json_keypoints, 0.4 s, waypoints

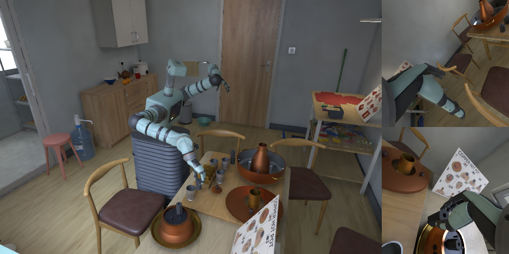R 537 -579 942, 0 1 -100, 88 -48 0, 22, tips 12 22 105, 17 56 106, 3 57 105. L 350 445 1103, 0 0 -100, -100 9 0, 81, tips 13 10 103, 18 -89 104, 3 -90 105. Base. Camera 876 -1447 1658, -36 83 -42, 92 39 -1
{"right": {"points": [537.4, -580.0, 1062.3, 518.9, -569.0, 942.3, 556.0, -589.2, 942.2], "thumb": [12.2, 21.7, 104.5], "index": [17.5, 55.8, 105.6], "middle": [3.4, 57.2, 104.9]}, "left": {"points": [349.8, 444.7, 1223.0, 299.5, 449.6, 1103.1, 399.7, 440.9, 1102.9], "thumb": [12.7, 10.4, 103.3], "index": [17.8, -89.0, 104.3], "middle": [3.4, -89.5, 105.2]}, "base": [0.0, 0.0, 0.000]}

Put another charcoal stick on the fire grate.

{"right": {"points": [520.1, -674.0, 1077.0, 508.2, -667.7, 957.0, 532.1, -681.3, 957.1], "thumb": [15.2, 35.7, 100.5], "index": [17.0, 45.2, 102.5], "middle": [3.5, 53.9, 103.1]}, "left": {"points": [350.2, 445.9, 1222.7, 299.7, 450.0, 1102.9, 399.9, 441.2, 1102.6]}, "base": [0.1, -0.1, 0.000]}
